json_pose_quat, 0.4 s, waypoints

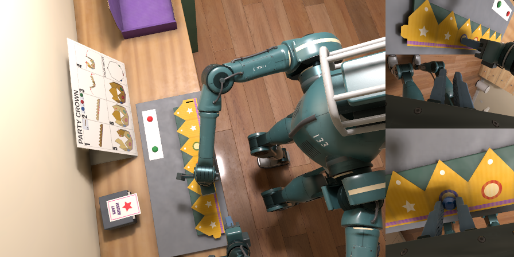R 449 54 48, 0 0 -100, 0 -100 0, 23. L 404 215 155, 0 -65 -76, 0 -76 65, 14. Base. Camera 474 257 1379, -1 -30 -95, -98 20 -5
{"right": {"position": [0.449, 0.054, 0.048], "rotation": [0.002, 1.000, 0.000, -0.001], "gripper": 0.023}, "left": {"position": [0.404, 0.215, 0.155], "rotation": [0.345, 0.938, -0.001, 0.001], "gripper": 0.014}, "base": [0.000, 0.000, 0.000]}

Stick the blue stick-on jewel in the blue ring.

{"right": {"position": [0.451, 0.053, 0.036], "rotation": [0.002, 1.000, 0.000, 0.000], "gripper": 0.014}}
